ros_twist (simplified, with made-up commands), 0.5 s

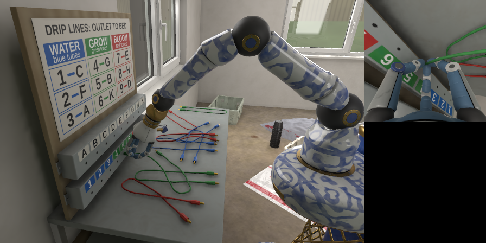R 654 -242 69, 45 -18 -87, 1 98 -20, 4, tips 0 -9 145, 11 8 146, -4 7 145. Base. Camera 608 530 529, -16 -90 -40, -98 18 0

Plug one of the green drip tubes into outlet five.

twist: {linear: {x: 0.007, y: 0.003, z: 0.000}, angular: {x: 0.00, y: 0.00, z: 0.00}}
gripper: {position: 0.000}
thumb: {thumb_x: 0.000, thumb_y: 0.010, thumb_z: -0.005}
index: {index_x: -0.012, index_y: -0.005, index_z: -0.008}
middle: {middle_x: 0.011, middle_y: -0.005, middle_z: -0.008}
cmd_vel: {linear: {x: 0.000, y: 0.000}, angular: {z: 0.000}}
